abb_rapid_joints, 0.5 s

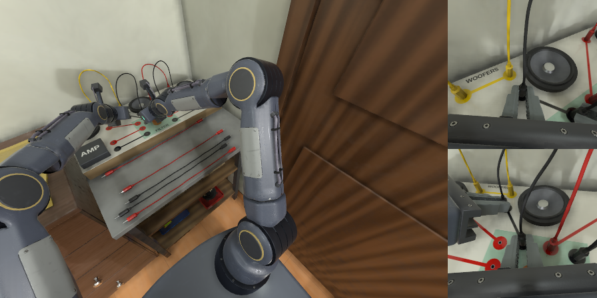R joints 1 34 8 89 -34 10 7, 679 -151 66, 75 25 -62, 31 -95 0, 11. L joints -21 61 3 52 -17 24 -6, 751 -85 65, 67 -42 -61, -53 -85 0, 11. Torso joints 296. Base. Camera 33 -48 545, 50 -39 -77, -62 -79 0
T_ROB_R: MoveAbsJ [0.8,34.2,7.8,88.6,-33.9,10.5,7.2], vmax, fine, tool0;
T_ROB_R: g_MoveTo 10.8;
T_ROB_L: MoveAbsJ [-20.9,60.8,3.3,52.3,-17.2,23.7,-5.5], vmax, fine, tool0;
T_ROB_L: g_MoveTo 10.8;
Set_torso [296.5];
Set_base [0.0,0.0,0.0];

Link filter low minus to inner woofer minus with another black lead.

T_ROB_R: MoveAbsJ [0.5,34.2,7.4,88.6,-34.1,10.2,7.4], vmax, fine, tool0;
T_ROB_R: g_MoveTo 25.8;
T_ROB_L: MoveAbsJ [-20.8,60.9,3.4,52.3,-17.2,23.3,-5.6], vmax, fine, tool0;
T_ROB_L: g_MoveTo 25.8;
Set_base [0.2,-0.1,0.0];
